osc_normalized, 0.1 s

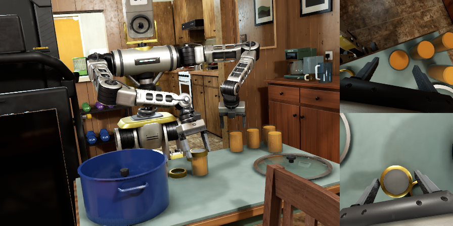R 425 91 106, 34 11 -94, 31 -95 0, 86. L 262 334 145, -40 23 -89, 53 85 -2, 84. Base. Camera 1526 -345 492, -94 28 -18, 30 95 -9

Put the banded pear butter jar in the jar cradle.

[0.000, 0.004, 0.011, -0.055, 0.144, 0.002, -0.56, -0.019, 0.034, -0.010, 0.011, 0.019, 0.010, -0.52, 0.000, 0.000, 0.000]
